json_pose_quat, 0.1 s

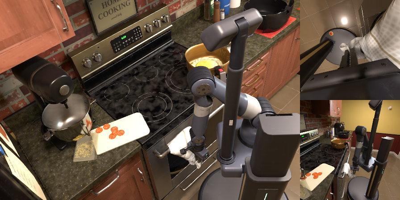R 11 283 755, 0 -1 -100, 72 70 -1, 5. Camera -771 302 2010, 70 16 -70, 8 -99 -14
{"arm": {"position": [0.011, 0.283, 0.755], "rotation": [0.000, 0.390, 0.921, -0.003], "gripper": 0.005}}

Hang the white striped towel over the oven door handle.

{"arm": {"position": [0.011, 0.283, 0.756], "gripper": 0.025}}
